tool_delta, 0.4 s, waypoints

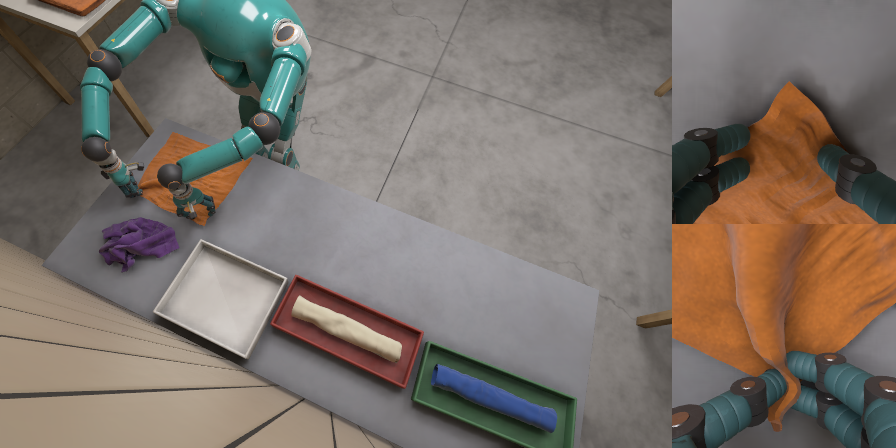R -689 1101 631, 0 100 0, 35 0 -94, 0, tips 0 -6 143, 12 7 144, -12 8 144. L -443 1094 536, 3 100 0, -93 2 -36, 42, tips 0 30 145, 12 -29 146, -12 -29 146. Base. Camera 1116, 2 91 42, 100 -2 0

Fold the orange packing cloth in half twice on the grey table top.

R499499503501500499500t500509495i500493497m500492497 L495501504500501501501t500500500i500500500m500501500 B500500500
